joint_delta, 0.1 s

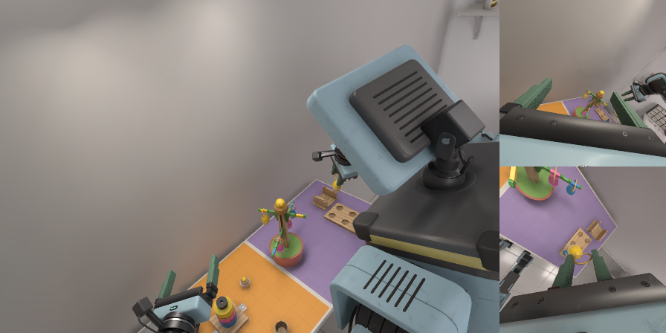R joints 136 31 -97 127 -90 95 36, 410 -131 307, 33 -20 -92, 78 -49 39, 33. L joints 14 50 45 116 -62 65 -20, 428 419 396, 70 -71 -7, -65 -68 34, 110. Torso joints 440. Base. Camera -16 535 951, 65 -49 -58, -68 -72 -16

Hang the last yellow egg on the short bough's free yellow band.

R492392499453533524650498 L500500500499500500499500 B500500500
